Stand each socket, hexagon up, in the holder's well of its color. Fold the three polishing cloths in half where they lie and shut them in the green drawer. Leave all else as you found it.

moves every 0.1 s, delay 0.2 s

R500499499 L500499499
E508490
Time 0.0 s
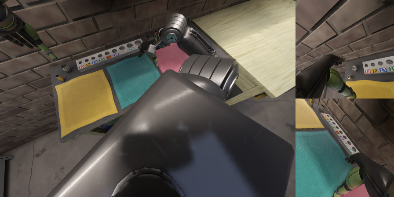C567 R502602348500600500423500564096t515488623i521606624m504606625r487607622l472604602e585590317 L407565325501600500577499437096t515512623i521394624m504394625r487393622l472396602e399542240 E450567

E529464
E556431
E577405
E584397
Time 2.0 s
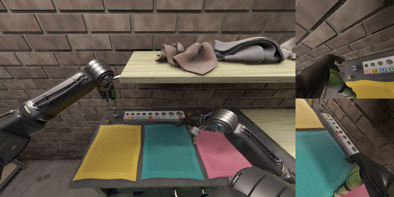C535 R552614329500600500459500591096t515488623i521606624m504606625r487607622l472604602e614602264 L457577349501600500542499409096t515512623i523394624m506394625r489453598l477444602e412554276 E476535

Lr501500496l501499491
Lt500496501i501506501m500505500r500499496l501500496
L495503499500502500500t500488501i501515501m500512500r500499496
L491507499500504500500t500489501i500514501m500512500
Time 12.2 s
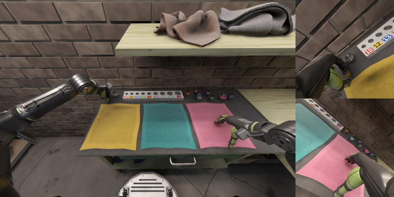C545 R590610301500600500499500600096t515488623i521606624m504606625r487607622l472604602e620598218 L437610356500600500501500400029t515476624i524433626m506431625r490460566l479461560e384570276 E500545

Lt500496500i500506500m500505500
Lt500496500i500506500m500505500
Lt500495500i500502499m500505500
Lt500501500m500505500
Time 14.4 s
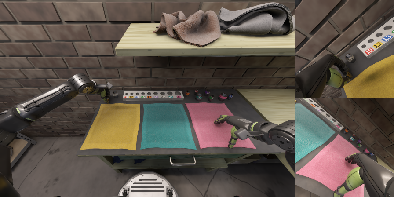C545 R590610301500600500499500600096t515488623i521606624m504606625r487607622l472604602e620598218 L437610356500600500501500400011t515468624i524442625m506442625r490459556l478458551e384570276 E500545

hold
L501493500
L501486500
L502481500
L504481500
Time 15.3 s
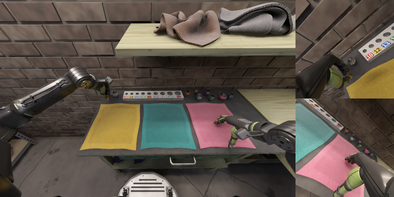C545 R590610301500600500499500600096t515488623i521606624m504606625r487607622l472604602e620598218 L440602357500600500501500400011t515469624i524443625m506442625r490457556l478458551e385568279 E500545

L524498506e516498517
L525498506m499506497
L526498507
L525499507
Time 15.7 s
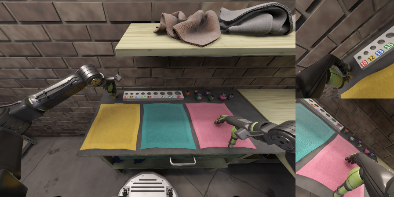C545 R590610301500600500499500600096t515488623i521606624m504606625r487607622l472604602e620598217 L450601359500600500500500400011t515468624i524442626m506442625r490457556l478458551e391568285 E500545

L522500510
L520501512
L519501513
L518501512
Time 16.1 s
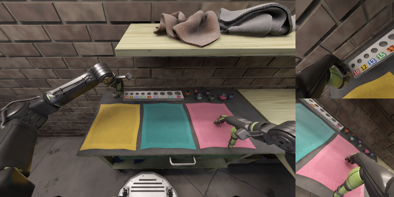C545 R590610301500600500499500600096t515488623i521606624m504606625r487607622l472604602e620598217 L461602364500600500501500400011t516468624i524442626m505442625r490457556l478458551e402569294 E500545

L516501511
L515501510
L513501509
L511501508500499499500t501486495i498510496m500505498
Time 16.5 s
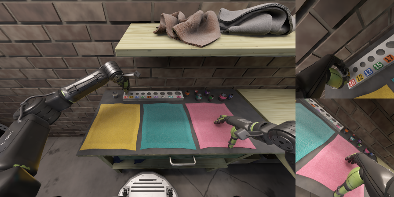C545 R590610301500600500499500600096t515488623i521606624m504606625r487607622l472604602e620598217 L469602369500600500500500400011t516468624i524442626m505442625r490457556l478458551e408570298 E500545

L506500505
L502499501
hold
hold
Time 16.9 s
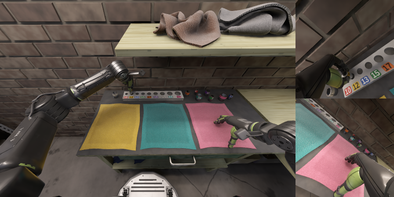C545 R590610301500600500499500600096t515488623i521606624m504606625r487607622l472604602e620598217 L474603372500600499501499400011t515468624i524443625m506442625r490457556l478458551e413570301 E500545

hold
hold
L498499499
hold
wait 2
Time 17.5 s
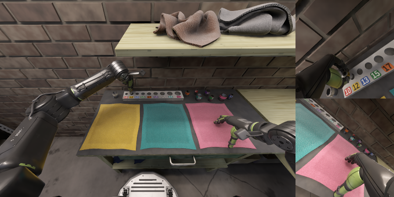C545 R590610301500600500499500600096t515488623i521606624m504606625r487607622l472604602e620598217 L473603372500600500501500400011t514468624i524443625m506442625r490457556l478458551e413570301 E500545

L500499499
L500500498
L501502497
L500503498
L499504499
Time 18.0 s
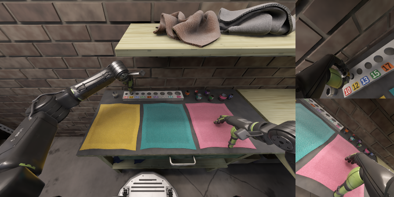C545 R590610301500600500499500600096t515488623i521606624m504606625r487607622l472604602e620598217 L474604372501600500501500400011t514468624i524443625m506442625r490457556l478458551e413570301 E500545

L499506499t503486496i498510496m500504498e499499500
L499499499e500500500
hold
hold
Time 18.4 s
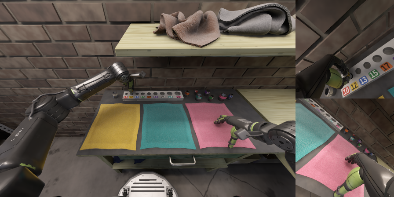C545 R590610301500600500499500600096t515488623i521606624m504606625r487607622l472604602e620598218 L474605372500600500501500400011t515468624i524443625m505442625r490457556l478458551e413570301 E500545

hold
hold
hold
Lt503488497i498509497m501503499
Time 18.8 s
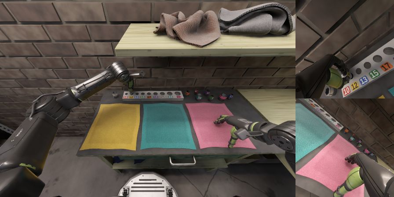C545 R590610301500600500499500600096t515488623i521606624m504606625r487607622l472604602e620598217 L474604372500600500501500400011t515468624i524443625m506442625r490457556l478458551e413571300 E500545

L499498499t502490498i499508498m501502500
L500498499
L501498499
L501499499
L500500499
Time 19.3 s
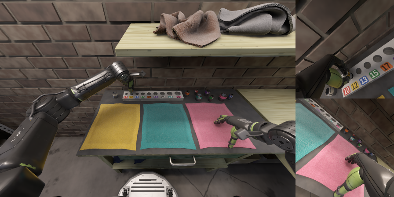C545 R590610301500600500499500600096t515488623i521606624m504606625r487607622l472604602e620598217 L474604372500600500501500400011t515469625i524443626m507442626r490457556l478458551e413570300 E500545

L500502499
L499503499
L498503499
L498503499
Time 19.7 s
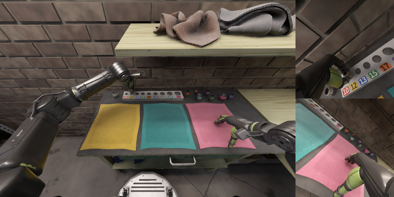C545 R590610301500600500499500600096t515488623i521606624m504606625r487607622l472604602e620598217 L475605372500600500501500400011t515469625i525443626m507442626r490457556l478458551e413571301 E500545

L498504499
L498504499
L498504499
L499505499t503490497
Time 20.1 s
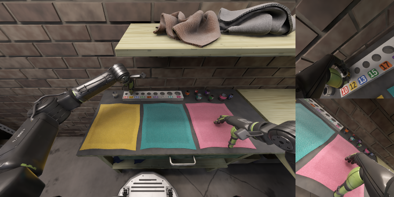C545 R590610301500600500499500600096t515488623i521606624m504606625r487607622l472604602e620598217 L474607371500600500501500400011t515469625i525443626m507442626r490457556l478458551e413572300 E500545

L499505499
L499505499
L499498499t504487496i498508496m499504498
L499498500t504487497
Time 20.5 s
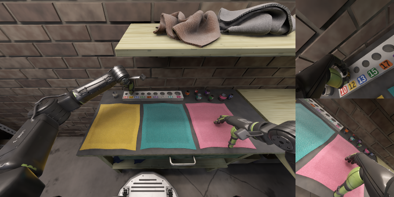C545 R590610301500600500499500600096t515488623i521606624m504606625r487607622l472604602e620598217 L474608372501600500501500400011t515469624i524443626m507442626r490457556l478458551e413573300 E500545

hold
Lt502488497i497509497m500503499
hold
hold
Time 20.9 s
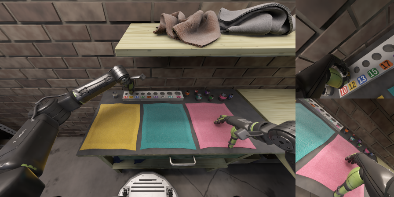C545 R590610301500600500499500600096t515488623i521606624m504606625r487607622l472604602e620598217 L474608371500600500501500400011t516468625i525443625m506443625r490457556l478458551e413573300 E500545

Lt501494498i499505498m500501499
Lt501500500i501500500m500500499
Lt500502500i501498500m500498500
Lt500504500i500496500m500496500
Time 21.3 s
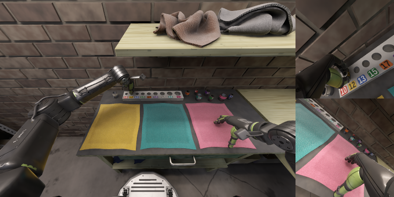C545 R590610301500600500499500600096t515488623i521606624m504606625r487607622l472604602e620598217 L474608372500600500501500400012t516469625i524442626m506442625r490457556l478458551e413573300 E500545

Lt500508500i501489500m500490500r500501502l500501501
Lt499506500i500491500m500491500r500503503l501503503
Lt499502500r500502506l501502505
Li499499500r500501504
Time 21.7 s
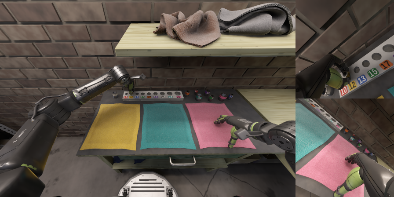C545 R590610301500600500499500600096t515488623i521606624m504606625r487607622l472604602e620598217 L474608372500600500501500400021t516473625i524437626m506438625r490457556l478459551e413573300 E500545

Ll500500502
Lr500500502l500499503
hold
Lr500500502
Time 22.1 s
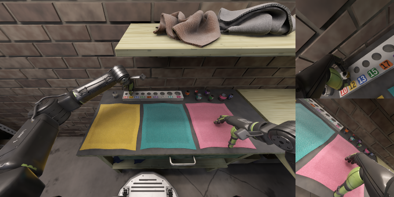C545 R590610301500600500499500600096t515488623i521606624m504606625r487607622l472604602e620598217 L474608372500600500501500400029t515475625i524432626m506431625r490459561l479461556e413573300 E500545

Lr500500502l500500502
Lr500500502
Lr500500502
L499495499t500501500i500499500l501501501
L499489499l501501500
L499484499t500508500i500491500m500491500
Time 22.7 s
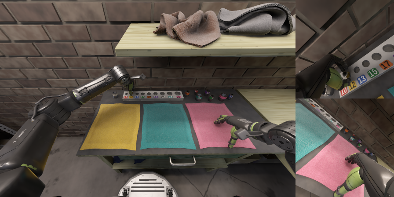C545 R590610301500600500499500600096t515488623i521606624m504606625r487607622l472604602e620598217 L474608372500600500501500400029t515475625i524432626m506431625r490459565l478460559e413573300 E500545

L499482499
L493485499
L485491498
L478495497
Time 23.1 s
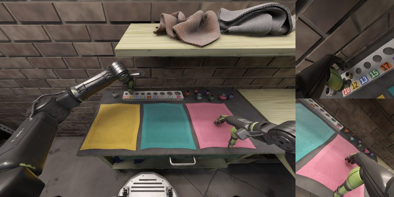C545 R590610301500600500499500600096t515488623i521606624m504606625r487607622l472604602e620598217 L474603371500600500501500400041t515481625i524425626m506425625r490459565l479461560e413570301 E500545

L475497497
L475497497
L475498497
L475500497500500501500
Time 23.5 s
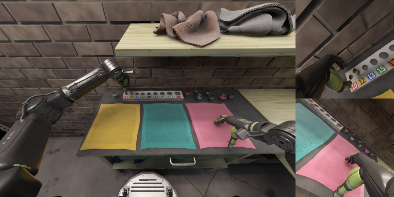C545 R590610301500600500499500600096t515488623i521606624m504606625r487607622l472604602e620598217 L465600371501600500501500400046t515483625i524423626m506422625r490459565l479461560e406570297 E500545

L477501497
L479501498500501500500e485496490
L480501498e487497491
L481500498e489500491
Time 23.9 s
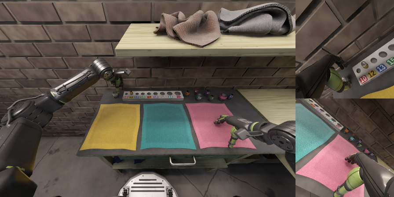C545 R590610301500600500499500600096t515488623i521606624m504606625r487607622l472604602e620598217 L456600370500600500501500400046t515483625i524423626m506422625r490459565l479461560e401570293 E500545

L484501498e491501492
L488500499e493499494
L494500499
hold
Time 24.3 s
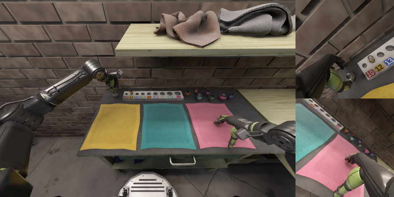C545 R590610301500600500499500600096t515488623i521606624m504606625r487607622l472604602e620598217 L448601369500600500500500400046t515483625i524423626m506422625r490459565l479461560e396569289 E500545

hold
hold
hold
L500499500
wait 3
L500503500
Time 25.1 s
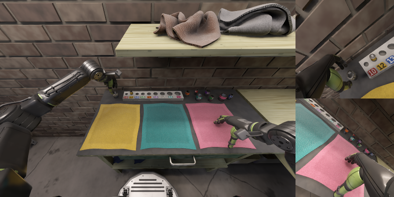C545 R590610301500600500499500600096t515488623i521606624m504606625r487607622l472604602e620598217 L446601369500600500501500400046t515483625i524423626m506422625r490459565l479461560e395569289 E500545

L500507500
L499510500
L499510500
L499511499
L499511499
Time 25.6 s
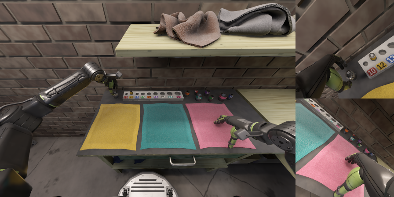C545 R590610301500600500499500600096t515488623i521606624m504606625r487607622l472604602e620598217 L446605369500600500500500400046t515483625i524423626m506422625r490459565l479461560e395571288 E500545

L499509500
L499507500
L500505500
hold
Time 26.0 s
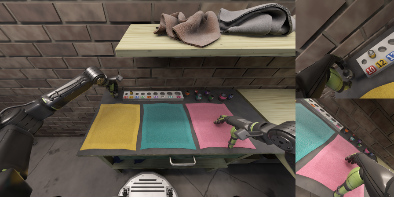C545 R590610301500600500499500600096t515488623i521606624m504606625r487607622l472604602e620598217 L446609369500600500501500400046t515483625i524423626m506422625r490459565l479461560e395572288 E500545

hold
hold
Lt500492500i500506500m500505500
hold
Li500506500m500505500
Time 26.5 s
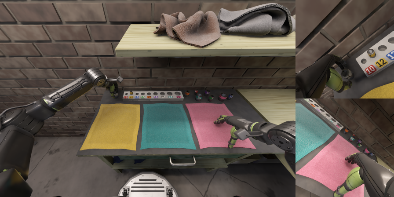C545 R590610301500600500499500600096t515488623i521606624m504606625r487607622l472604602e620598217 L446610370500600500501500400045t515483625i524423626m506422625r490459565l479461560e395573287 E500545

Lt500495500i500506500m500505500
Lt500495500i500506500m500505500
Lt500495500i500506500m500505500
Lt500501500i500502500m500505500
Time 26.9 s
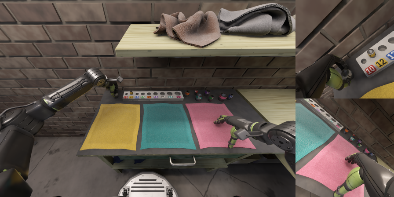C545 R590610301500600500499500600096t515488623i521606624m504606625r487607622l472604602e620598217 L446610370500600500501500400030t515475625i524431626m506429625r490459565l479461560e395573287 E500545

Lt500501499m500505500
Lm500505500
Lt500497499i499503499m501500500
Lt501490499i499506499m500501499
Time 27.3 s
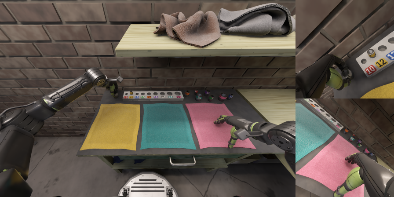C545 R590610301500600500499500600096t515488623i521606624m504606625r487607622l472604602e620598217 L446610370500600500501500400026t515475625i524433626m506435625r490459565l479461560e395573287 E500545

Lt501485497i499507498m500503498r500500497l500500497
Lt501485497i499507498m500505498l501500497
Li499508498r500500497
Lm500505498r500500497l501499497
